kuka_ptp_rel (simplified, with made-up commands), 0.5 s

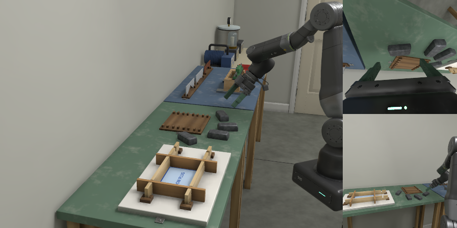R joints 70 23 91 44 50 -80, 296 -437 86, 62 -15 -77, 24 97 0, 110. Torso joints 375. Base. Camera 1218 1062 673, -36 -86 -35, -92 39 1

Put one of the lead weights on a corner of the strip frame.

PTP_REL {A1 -1.91, A2 4.40, A3 0.65, A4 3.00, A5 -4.76, A6 -3.18}
